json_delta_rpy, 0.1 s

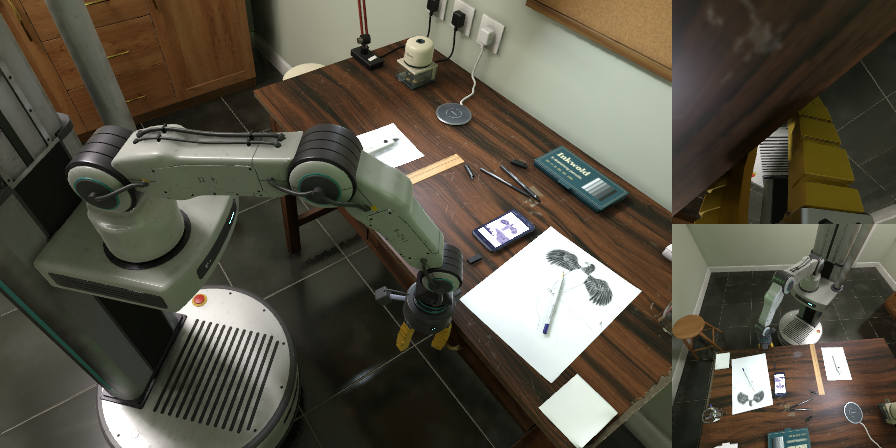R 575 21 33, -1 0 -100, 26 -96 0, 56. Camera 507 -424 891, -14 62 -77, 97 23 0

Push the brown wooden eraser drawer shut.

{"arm": {"position": {"x": 0.0, "y": 0.6, "z": 0.1}, "grip": 0.55}}
